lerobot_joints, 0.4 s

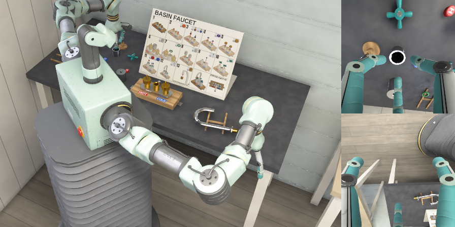R joints 128 78 -108 108 -126 133 72, 375 -454 1108, 0 0 -100, 0 100 0, 142, tips 0 -82 147, 71 41 147, -71 41 147. L joints 108 81 -121 76 -111 92 -140, 391 635 921, 0 0 -100, -28 -96 0, 56, tips 0 36 147, 31 -18 146, -31 -18 146. Torso joints 384. Base. Camera -340 -1050 2205, 39 59 -71, 85 -52 3
{"right_j1.pos": 127.8, "right_j2.pos": 77.6, "right_j3.pos": -108.2, "right_j4.pos": 108.4, "right_j5.pos": -125.7, "right_j6.pos": 133.2, "right_j7.pos": 72.2, "right_grip.pos": 100, "right_thumb_x.pos": 0.0, "right_thumb_y.pos": -81.9, "right_thumb_z.pos": 146.7, "right_index_x.pos": 70.7, "right_index_y.pos": 40.8, "right_index_z.pos": 146.7, "right_middle_x.pos": -70.7, "right_middle_y.pos": 40.8, "right_middle_z.pos": 146.7, "left_j1.pos": 107.6, "left_j2.pos": 81.2, "left_j3.pos": -121.3, "left_j4.pos": 76.1, "left_j5.pos": -111.4, "left_j6.pos": 92.0, "left_j7.pos": -140.4, "left_grip.pos": 39, "left_thumb_x.pos": 0.0, "left_thumb_y.pos": 35.7, "left_thumb_z.pos": 146.5, "left_index_x.pos": 30.9, "left_index_y.pos": -18.3, "left_index_z.pos": 146.4, "left_middle_x.pos": -30.8, "left_middle_y.pos": -18.2, "left_middle_z.pos": 146.1, "t1.pos": 383.5, "forward.pos": 0.0, "left.pos": 0.0, "turn_left.pos": 0.0}

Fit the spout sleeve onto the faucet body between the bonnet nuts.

{"right_j1.pos": 127.8, "right_j2.pos": 77.7, "right_j3.pos": -108.2, "right_j4.pos": 108.5, "right_j5.pos": -125.7, "right_j6.pos": 133.3, "right_j7.pos": 72.1, "right_grip.pos": 100, "right_thumb_x.pos": 0.0, "right_thumb_y.pos": -81.8, "right_thumb_z.pos": 146.7, "right_index_x.pos": 70.7, "right_index_y.pos": 40.8, "right_index_z.pos": 146.8, "right_middle_x.pos": -70.7, "right_middle_y.pos": 40.8, "right_middle_z.pos": 146.8, "left_j1.pos": 100.6, "left_j2.pos": 79.3, "left_j3.pos": -121.3, "left_j4.pos": 74.1, "left_j5.pos": -106.1, "left_j6.pos": 83.5, "left_j7.pos": -137.6, "left_grip.pos": 33, "left_thumb_x.pos": 0.0, "left_thumb_y.pos": 32.3, "left_thumb_z.pos": 145.9, "left_index_x.pos": 27.9, "left_index_y.pos": -16.3, "left_index_z.pos": 145.9, "left_middle_x.pos": -28.3, "left_middle_y.pos": -16.8, "left_middle_z.pos": 145.6, "t1.pos": 383.5, "forward.pos": 0.1, "left.pos": -0.1, "turn_left.pos": 0.0}
